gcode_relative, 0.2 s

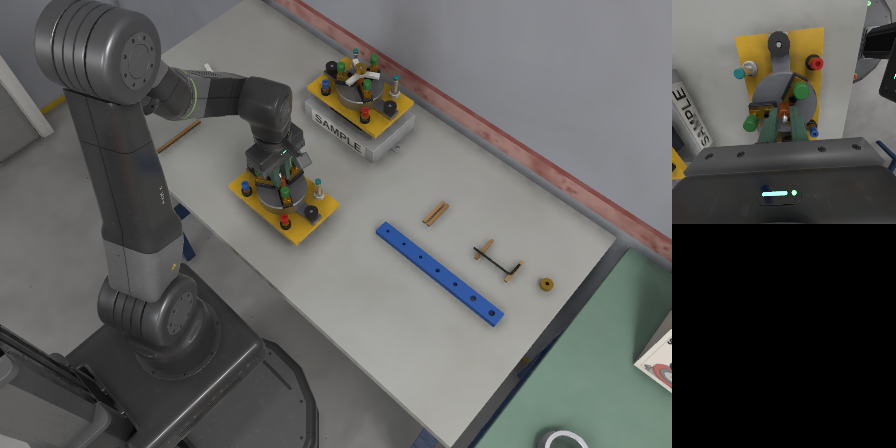R 416 81 113, 0 0 -100, -100 0 0, 15. Base. Camera 34 -464 1068, 35 35 -87, 69 -72 -1

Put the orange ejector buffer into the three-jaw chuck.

G91 G1 X-0.4 Y0.0 Z0.1 A-0.2 B0.1 C0.0 S30.3
